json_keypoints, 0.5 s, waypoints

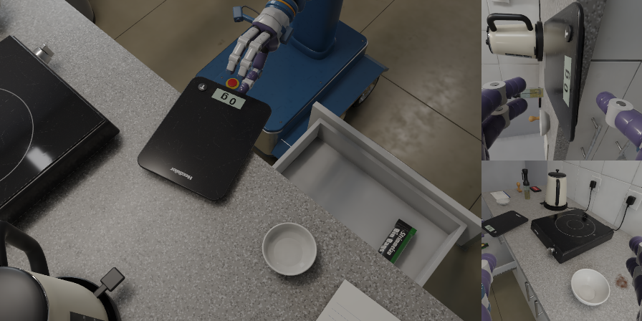R 603 -318 1236, 56 76 -33, 82 -55 14, 126, tips 0 -75 146, 12 74 147, -12 74 147. L 543 256 937, 95 22 -23, -22 -6 -97, 69, tips 0 43 145, 12 -43 146, -12 -42 146. Camera 920 618 1656, -32 -31 -90, -68 74 -2
{"right": {"points": [535.4, -408.5, 1275.0, 543.1, -277.2, 1225.6, 663.2, -358.0, 1245.7], "thumb": [0.0, -74.9, 145.6], "index": [11.5, 73.6, 146.7], "middle": [-11.5, 73.6, 146.7]}, "left": {"points": [428.8, 230.1, 965.1, 532.7, 253.7, 894.2, 552.5, 258.7, 980.7], "thumb": [0.0, 43.4, 144.9], "index": [11.5, -42.7, 146.4], "middle": [-11.5, -42.4, 146.5]}}

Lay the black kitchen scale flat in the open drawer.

{"right": {"points": [535.1, -408.7, 1275.0, 543.0, -277.4, 1225.7, 662.9, -358.3, 1245.6]}, "left": {"points": [488.8, 246.2, 957.5, 596.3, 267.8, 891.4, 612.4, 271.5, 979.2], "thumb": [0.0, 43.6, 145.0], "index": [11.5, -42.6, 146.4]}}
